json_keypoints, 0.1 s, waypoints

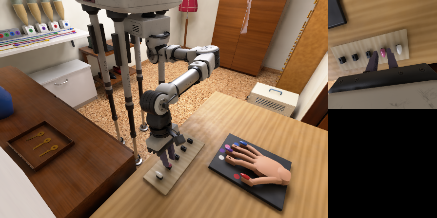R 704 -401 857, 26 2 -97, 10 -99 0, 25. Base. Camera 926 -665 1353, -54 57 -62, 72 70 2
{"arm": {"points": [672.7, -403.7, 973.1, 701.7, -378.5, 857.2, 706.3, -423.0, 857.3]}, "base": [0.0, 0.0, 0.000]}

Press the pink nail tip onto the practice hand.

{"arm": {"points": [675.7, -403.2, 967.5, 705.3, -378.2, 851.7, 710.2, -422.7, 852.0]}, "base": [-0.1, 0.0, 0.000]}
